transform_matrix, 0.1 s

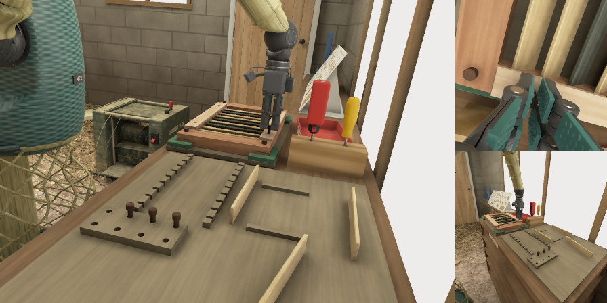R 781 -75 90, 0 1 -100, 21 98 1, 7. Base. Camera 693 -976 344, -3 93 -36, 100 6 7
matrix: -0.978 0.207 -0.001 0.781 0.207 0.978 0.006 -0.075 0.002 0.005 -1.000 0.090; gripper: 0.007
base: 0.000 0.000 0.000

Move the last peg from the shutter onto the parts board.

matrix: -0.977 0.212 0.000 0.774 0.212 0.977 0.004 -0.084 0.001 0.004 -1.000 0.119; gripper: 0.000
